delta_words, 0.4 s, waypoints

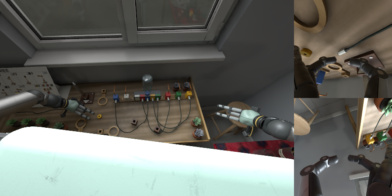R 504 619 253, -4 77 63, -99 -13 9, 21, tips 0 -20 129, 23 102 129, 0 19 130, -23 103 129. L -455 767 346, 34 91 24, -72 9 69, 30, tips 0 25 129, 23 -103 129, 0 -23 131, -23 -102 130. Base. Camera 1556, 0 87 48, 100 0 0

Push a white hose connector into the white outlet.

R right 0t500500500i500500500m500500500r500500500 L right 3 down 25 near 1 cw 6 close 1t500499500i500501500m500500500r500500500 B500500500
